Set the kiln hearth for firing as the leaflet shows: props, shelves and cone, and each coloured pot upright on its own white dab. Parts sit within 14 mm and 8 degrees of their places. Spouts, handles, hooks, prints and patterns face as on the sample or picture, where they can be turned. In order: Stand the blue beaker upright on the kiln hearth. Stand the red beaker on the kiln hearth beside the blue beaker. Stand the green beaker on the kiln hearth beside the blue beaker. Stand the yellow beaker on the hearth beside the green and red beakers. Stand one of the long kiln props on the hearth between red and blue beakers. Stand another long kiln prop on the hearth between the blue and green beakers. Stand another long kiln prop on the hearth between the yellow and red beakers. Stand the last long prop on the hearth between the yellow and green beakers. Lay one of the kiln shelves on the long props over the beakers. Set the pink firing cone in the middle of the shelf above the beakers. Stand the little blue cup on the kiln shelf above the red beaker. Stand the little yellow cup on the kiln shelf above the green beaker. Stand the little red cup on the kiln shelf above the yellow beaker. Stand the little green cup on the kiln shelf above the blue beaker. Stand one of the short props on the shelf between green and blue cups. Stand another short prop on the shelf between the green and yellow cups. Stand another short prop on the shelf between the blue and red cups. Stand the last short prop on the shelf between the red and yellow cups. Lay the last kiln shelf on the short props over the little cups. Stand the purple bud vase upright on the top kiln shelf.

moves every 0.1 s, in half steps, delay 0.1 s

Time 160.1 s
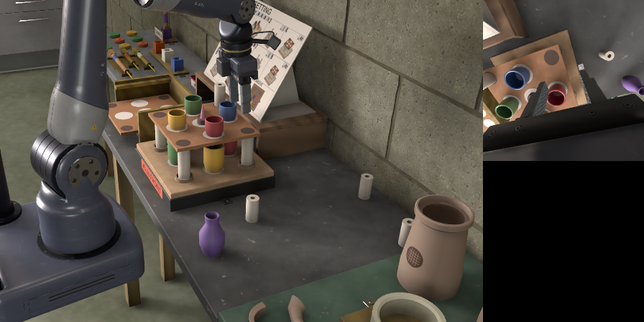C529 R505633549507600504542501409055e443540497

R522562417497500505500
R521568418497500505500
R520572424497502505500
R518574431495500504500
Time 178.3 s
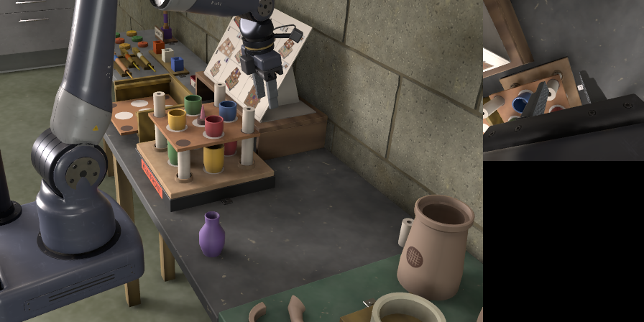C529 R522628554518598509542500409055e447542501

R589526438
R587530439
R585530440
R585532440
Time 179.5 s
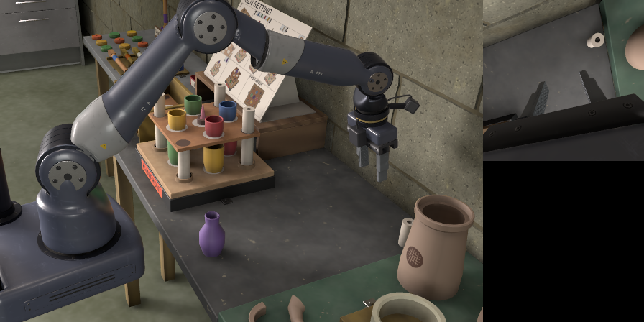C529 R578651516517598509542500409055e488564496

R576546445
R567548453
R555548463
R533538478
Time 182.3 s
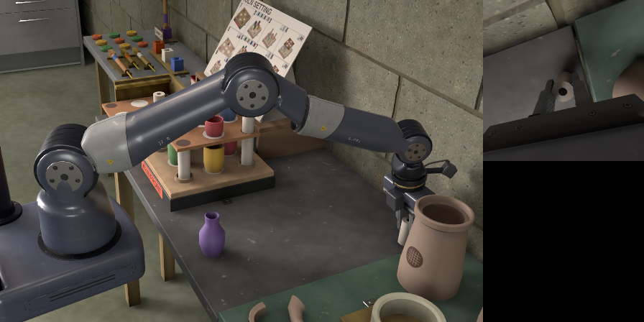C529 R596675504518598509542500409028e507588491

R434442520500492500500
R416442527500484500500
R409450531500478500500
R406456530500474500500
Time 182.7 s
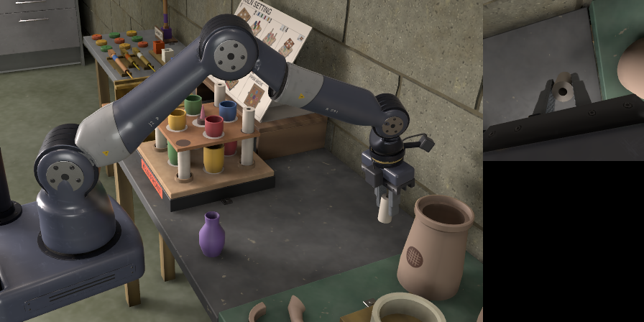C529 R580664509518598511552500415028e494569492

R404458532500472503500
R403462533500472503500
R402464531500472500500
R402464531500472500500
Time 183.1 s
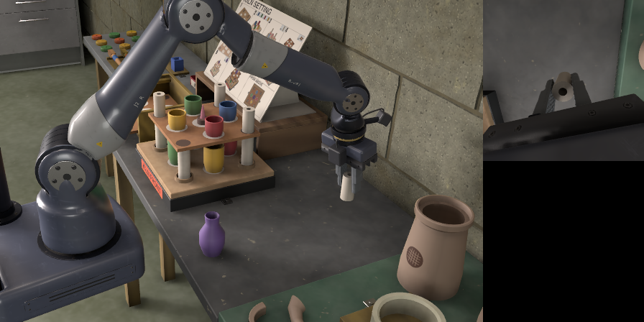C529 R559655516515598514569500427028e479555494

R402464531501472502500
R400466533501472502500
R402468531500472500500
R402468531500470500500
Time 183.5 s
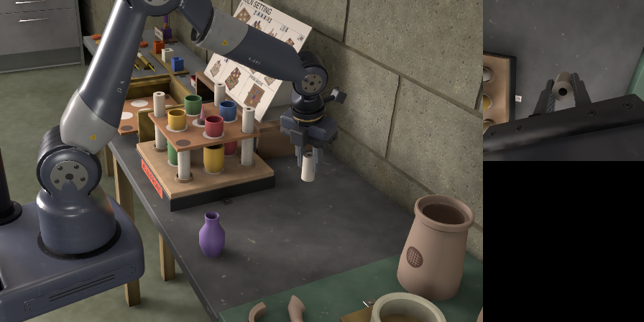C529 R540649522512598516581500441028e466548494

R400468533500470503500
R400470533500472503500
R402472531500472500500
R402472531500472500500
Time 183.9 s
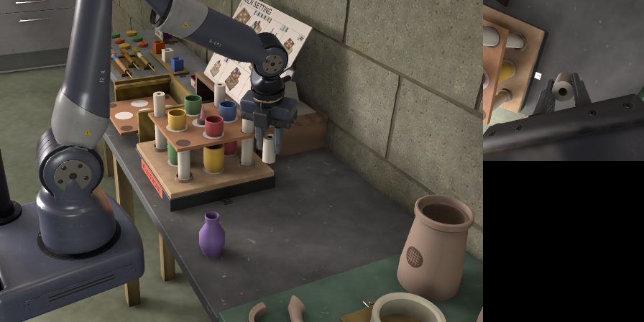C529 R518643529508598518592500460028e449541493

R400472533501472502500
R400474533501472502500
R400476530501472502500
R400478530500474503500
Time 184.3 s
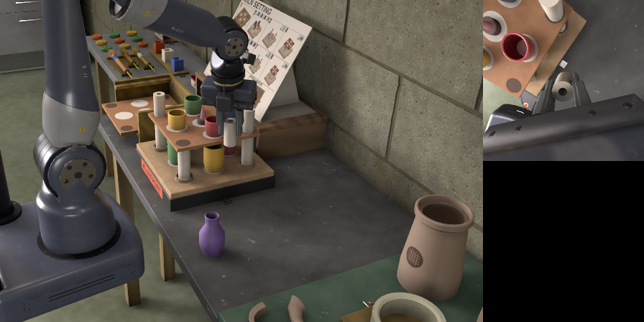C529 R496637537505598520598499481028e433538488

R402482531498478501500
R413490530500484500500
R427498524501490502500
R453510515
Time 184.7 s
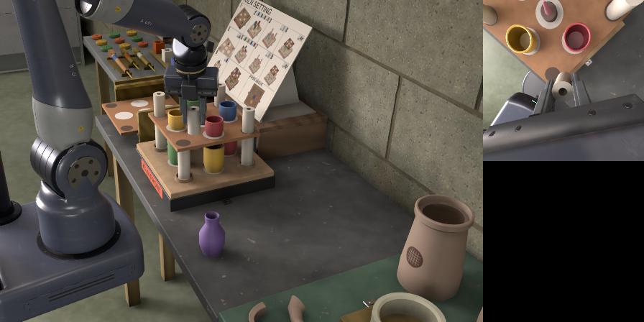C529 R476635543502598520600499496028e422537481

R481516508
R495512504
hold
hold
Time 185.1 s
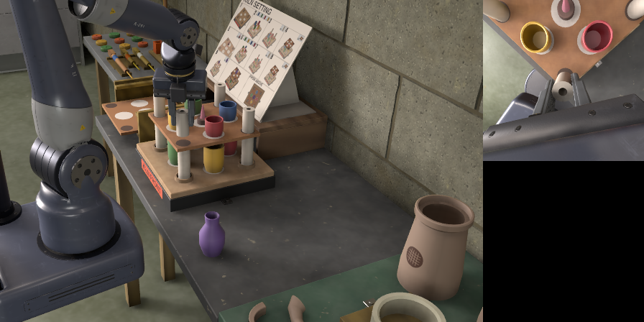C529 R471637544501598520600500496028e421537480

hold
hold
hold
R504500499
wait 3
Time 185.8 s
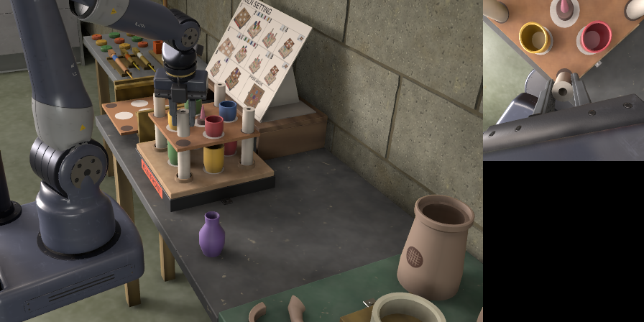C529 R472638544501598520600500496028e422537480

R502510499
R502520496
R502522496
R502520499
R500516500
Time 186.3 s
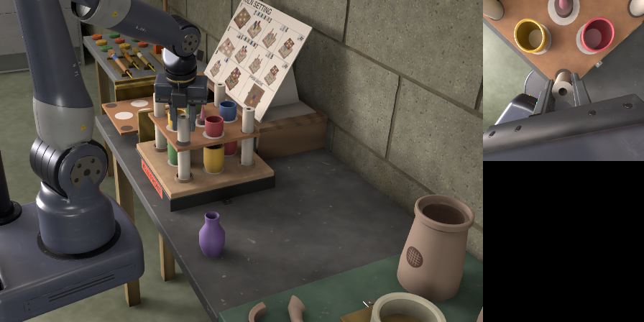C529 R472641544501598520600500496028e423537481

R499510498500500500518
hold
hold
R502500499
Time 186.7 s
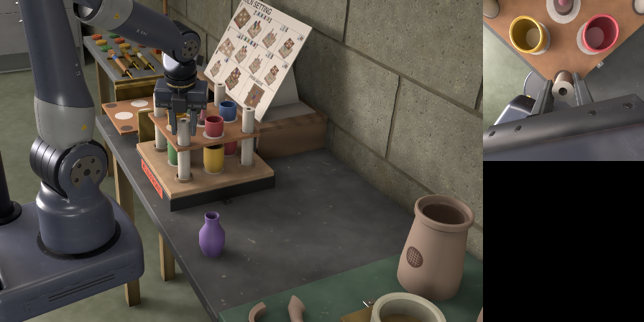C529 R472643544501598520600500496037e424537483

hold
hold
hold
R500480500
R500458500
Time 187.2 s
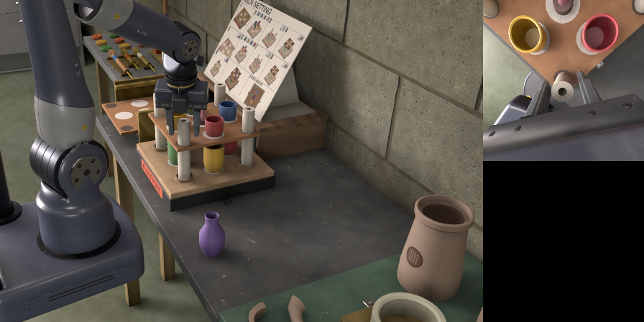C529 R472643544501598520600500496046e424537482

R497432503500500497500
R491416508501500494488
R477420522503498487500
R464440538503496482500
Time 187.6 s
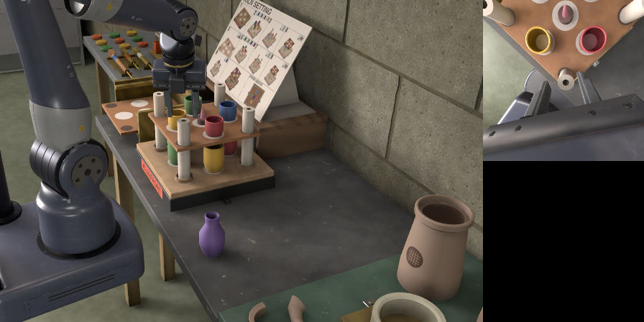C529 R471630545503598520600498496045e418538476

R454468551503496475500
R448494556503496469500
R446510557505494465500
R447518559506494467500
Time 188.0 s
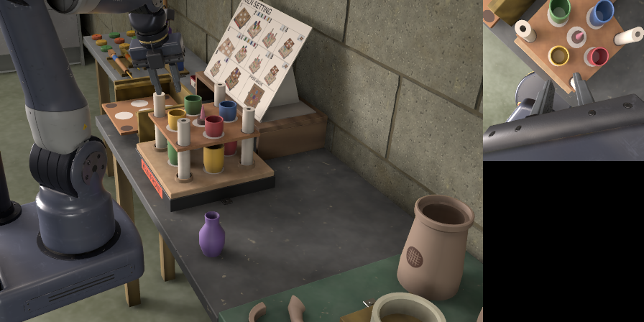C529 R460622557524594523597475499034e421539469

R449526557505494468500
R448532556503494466500
R451532553506494467500
R452534552506496467500
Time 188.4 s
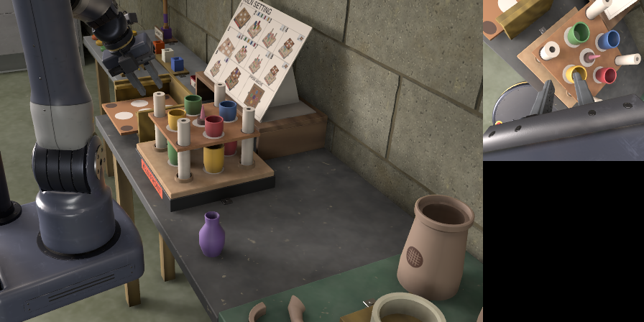C529 R449628569546584527587451503034e425537483

R452536552506496467500
R452538555506494467500
R454540551506494467500
R455540550503494466500
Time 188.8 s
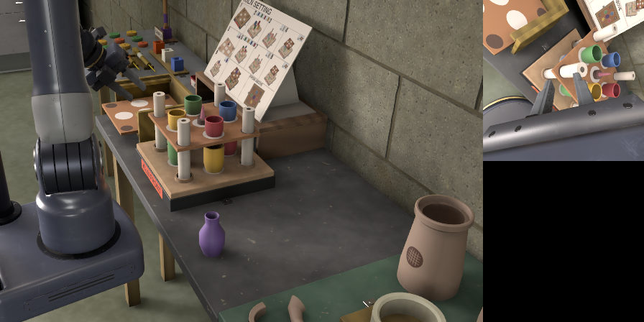C529 R438636581565569532571430504034e417540506

R454540551503494466500
R452540549506494467500
R454542548506494467500
R455542550503494466500
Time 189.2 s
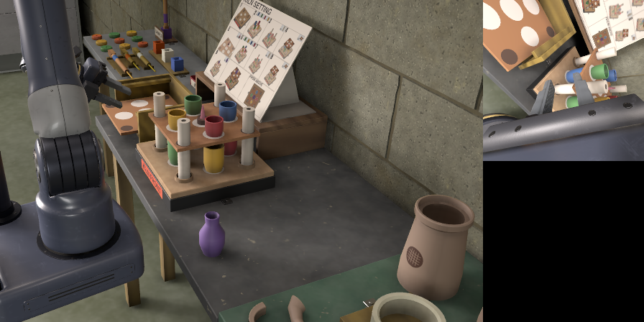C529 R429644591578551536553416504034e406548523

R457542548503496466500
R454544548505494465500
R456544547506494467500
R457546548505494468500
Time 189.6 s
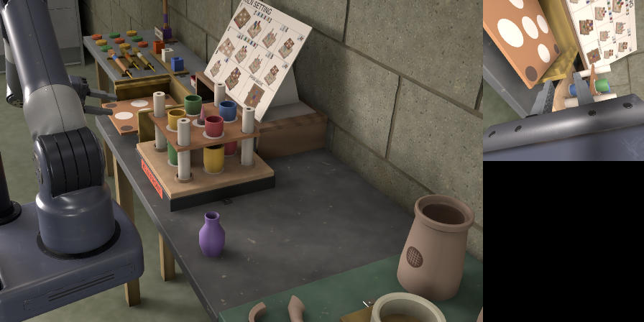C529 R419654602587528541529404503034e391566540

R455552552505494468500
R456556554504494471500
R464556550503496479500
R477550545501498489500
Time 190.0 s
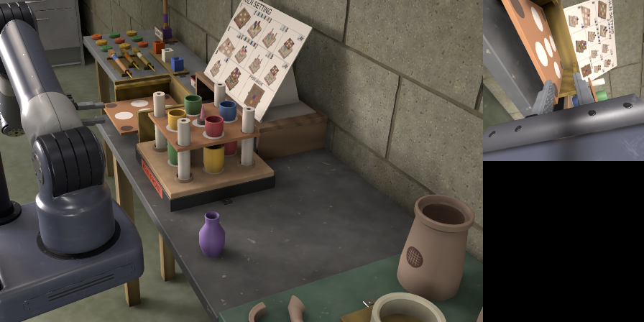C529 R409665614589505544506400500034e380589552

R494534531501498494500
R508520516
R509510508
hold
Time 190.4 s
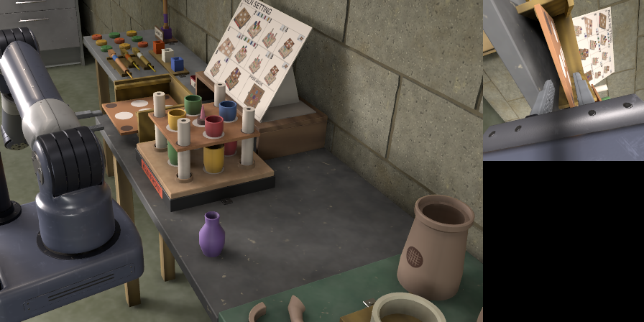C529 R406673621589499545499400500034e378602557

hold
hold
hold
R518498506
R534498513
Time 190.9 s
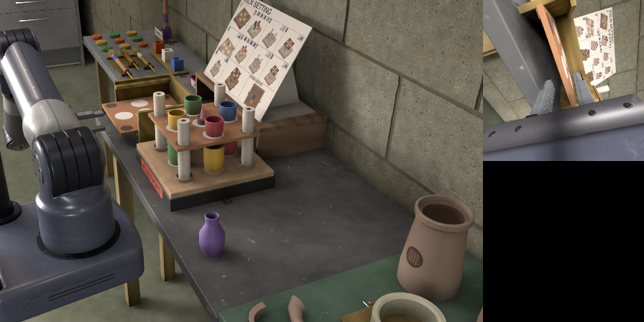C529 R407674622589500546500400500034e379602558

R551500521
R554500525
R545498520
R529498513
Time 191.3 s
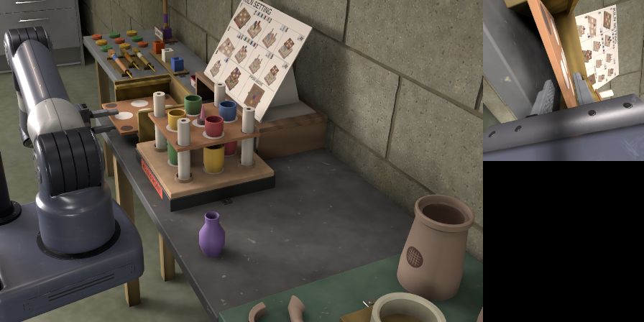C529 R418674627589500545500400500034e385602561

R512498505
R504498502
hold
R500498497500500500466
hold
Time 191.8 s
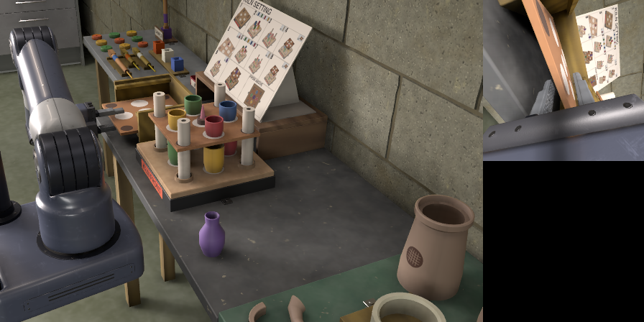C529 R420674628589500546500400500033e387602562

hold
hold
hold
hold
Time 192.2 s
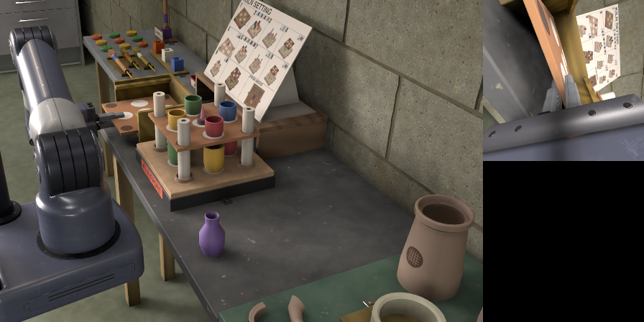C529 R420674628589500546500400500008e387602562

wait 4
R500496500
R500494500
hold
hold
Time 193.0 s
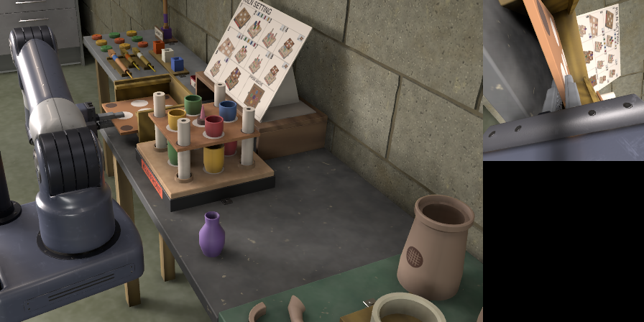C529 R420674628589501545500400500008e387602562

hold
R497484497
R491472492
R469472481
R447480471
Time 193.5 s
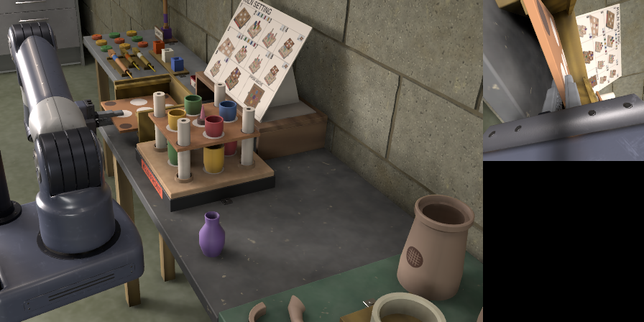C529 R419672627589503546502400501008e387598561

R434486466
R432490465
R432494465
R432496465
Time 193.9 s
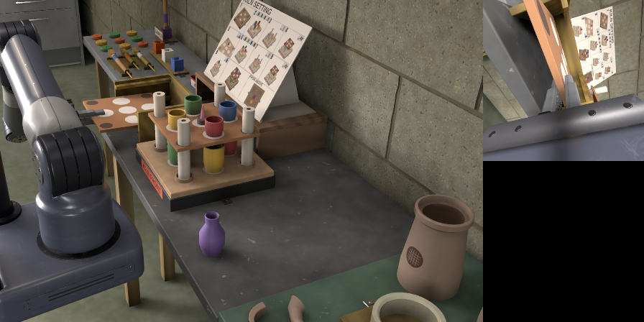C529 R405670621589503545502400501008e379597556

R434496464
R431494463
R430494462
R431492463
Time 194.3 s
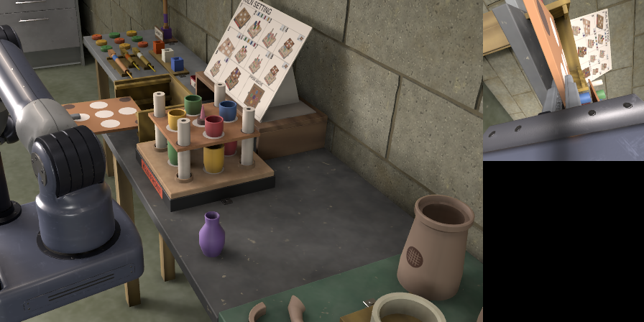C529 R390670613589502545502400501008e369599550

R439486467
R452472472
R478444479
R503416485
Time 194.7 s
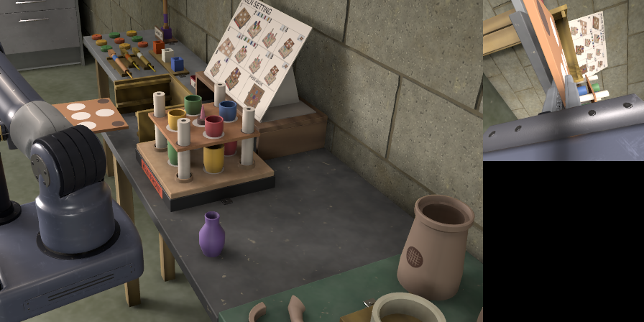C529 R376668606589503545502400501008e362600543

R526400484505500493500
R539400481
R553408477
R565416472
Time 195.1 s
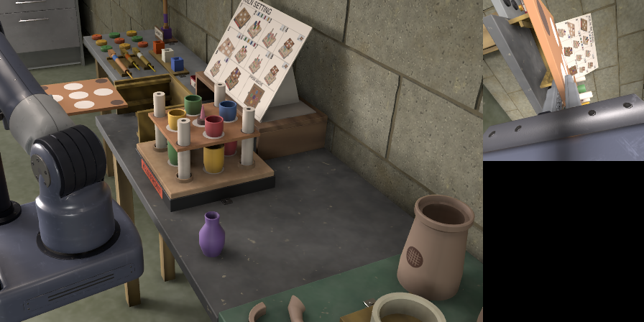C529 R380649602589501546501400501008e368583538

R574424468
R577432465
R583440463503502495500
R586448460
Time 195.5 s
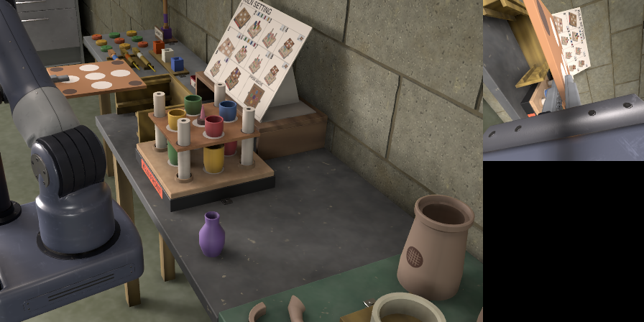C529 R396633596589502546501400501008e380566531

R591456459
R594462457
R594470457
R595476455
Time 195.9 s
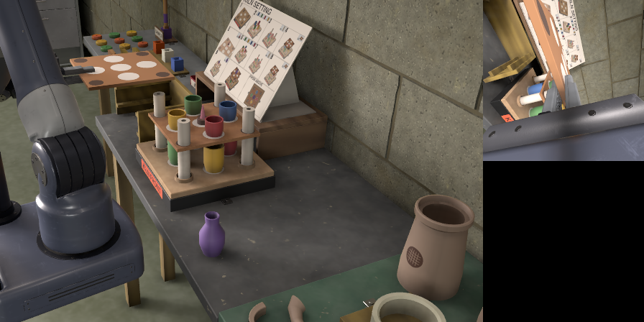C529 R415624587589502546501400501008e393553524

R595482455
R595486455
R597490454
R596496453504502492500
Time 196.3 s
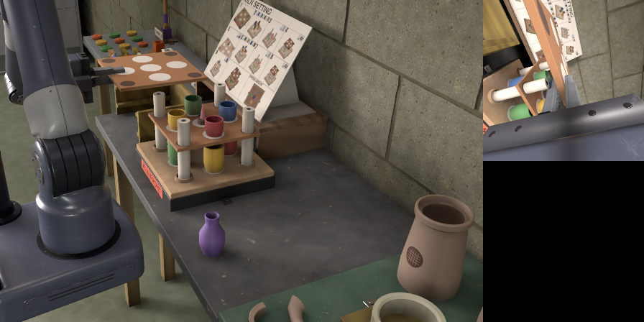C529 R436621578589502546501400501008e405546517

R594502454
R591508456
R581516460
R567524465
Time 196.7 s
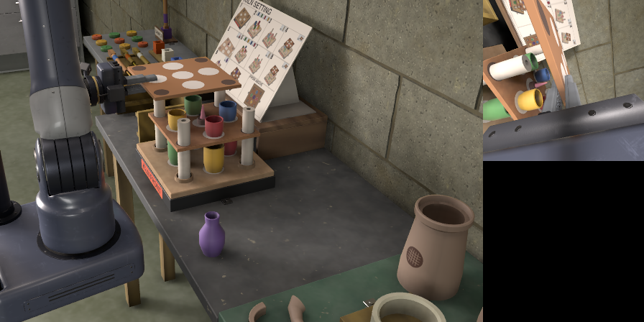C529 R456622568589500546500400500008e414543514

R540524480
R516520492
R503510497
hold
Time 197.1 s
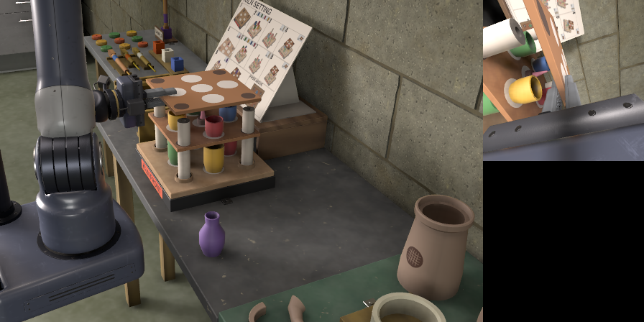C529 R466628563589501545500400501008e417545520

hold
hold
R502502499
R502508499
R502512499502502496500
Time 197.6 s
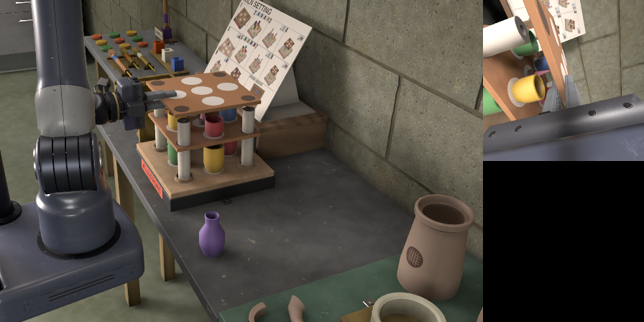C529 R466630563589500545500400501008e416547524

R500514497
R500510497
R500506497502498499510
hold
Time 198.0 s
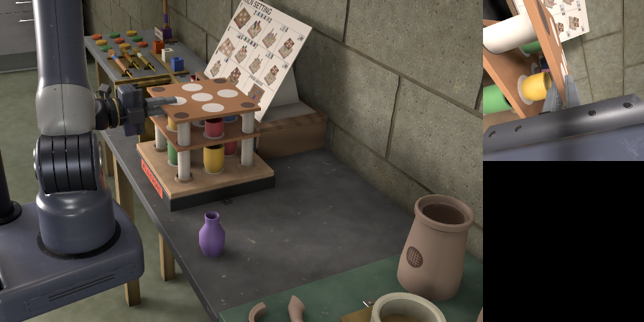C529 R466633563590501545501400501008e416549527

R502500499500500500500
hold
hold
R500500497
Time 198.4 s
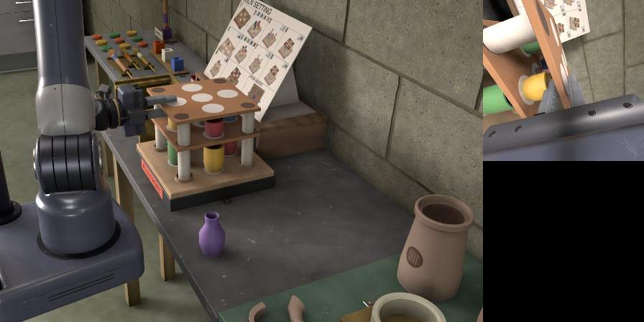C529 R466634563589501545501400501018e416549528

hold
hold
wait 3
R503502497
hold
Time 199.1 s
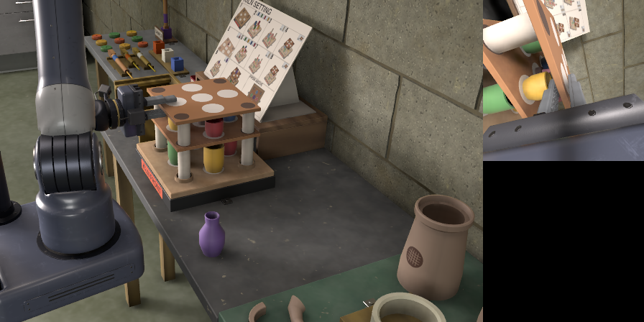C529 R466634563589501545501400501018e416549528

hold
hold
R483498488
R462498479
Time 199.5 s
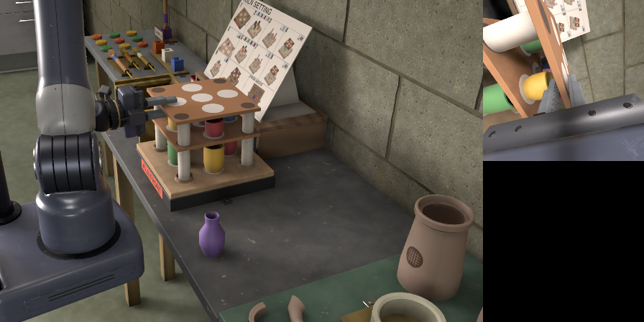C529 R465634562589501545501400501018e414549528

R445496470
R442490467501502502500
R461474468500506510500
R487458472499510521540
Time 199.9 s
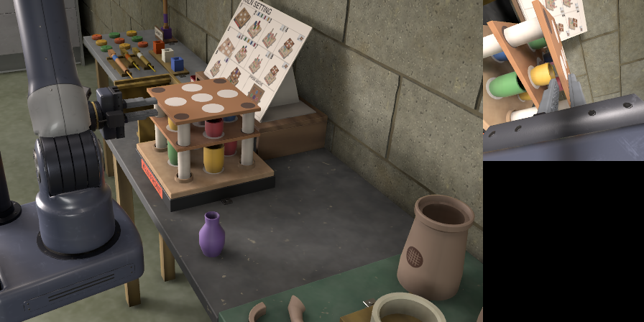C529 R454632557590502544502400500018e407548523

R507458471501514530540
R517468470503516532540
R521478469501516533540
R523482468501516533539
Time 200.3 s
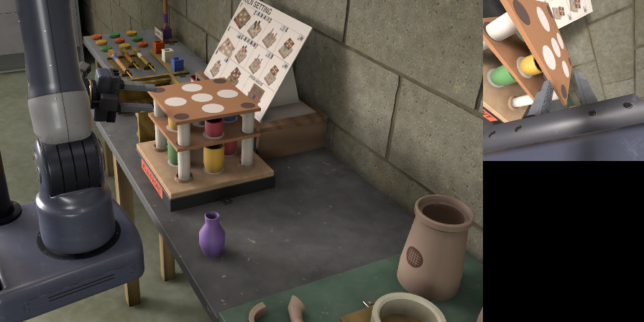C529 R456625551591522535524403498043e418539498

R523486465501516533500
R525492464501516533500
R524496463501516533500
R524498463501518533500
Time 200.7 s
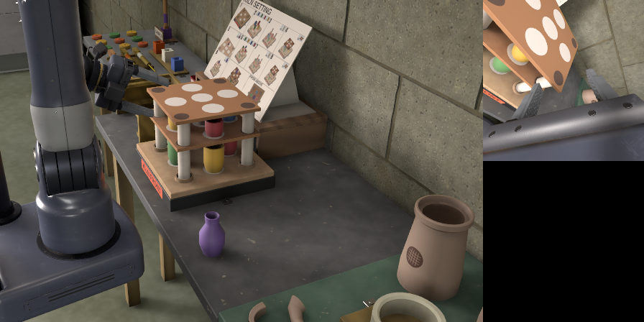C529 R460623543586544524547412493078e428538474

R524500463501516533500
R522502464501516533500
R522504461501516533500
R521506462501516533500
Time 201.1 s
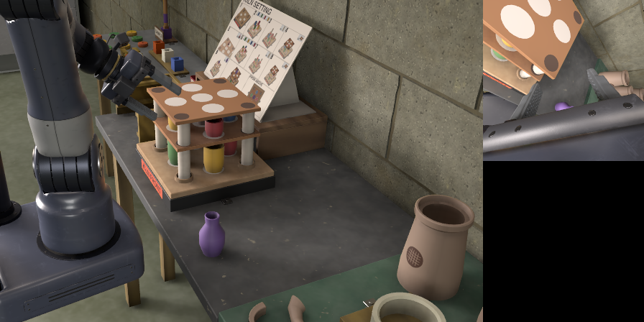C529 R465623535575564514566426486078e428541456

R521506462501516533500
R519508464501516533500
R519508464501516533500
R519510464501516533500
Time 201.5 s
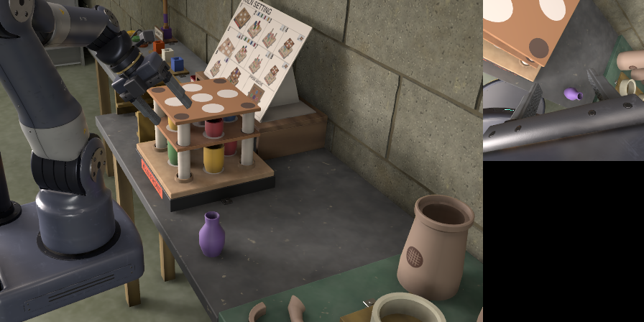C529 R470625526555583506581448475078e414545448

R521512465501516533500
R519512464500516531500
R519512464500516531500
R518512465501516533500
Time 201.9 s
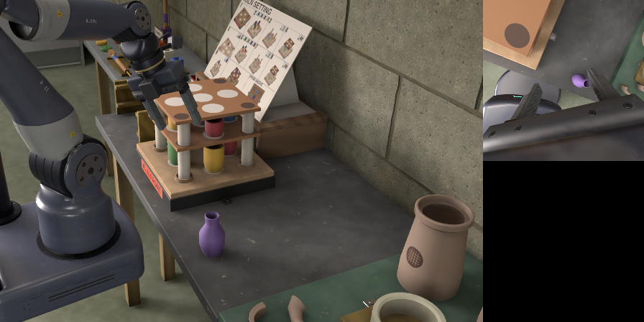C529 R473627519537593502588466465078e404545454

R519514466501516533500
R518516465501516533500
R521518459501516533500
R528522452500514528500
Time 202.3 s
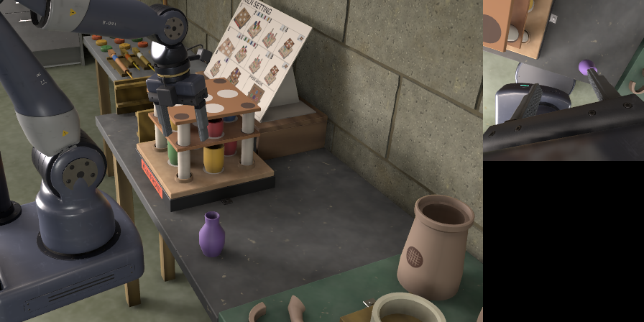C529 R477631511509600501588492453078e404540472

R539534440500510518500
R548548429499506508500
R548562429
R545572438
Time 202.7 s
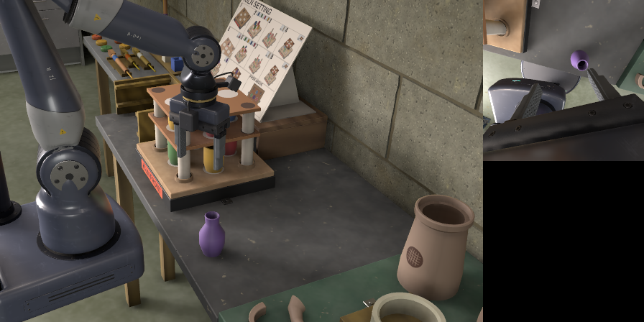C529 R485639499500600501586501448078e413538480

R531576456
R517576473
R507556489
R502534496
